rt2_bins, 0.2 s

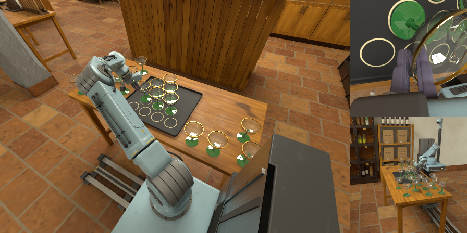R 535 -410 112, -35 -20 -92, -79 -47 40, 9. Base. Camera -23 117 706, 31 -57 -76, -88 -48 0

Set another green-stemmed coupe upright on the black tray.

0 128 129 119 128 128 128 255 128 128 128
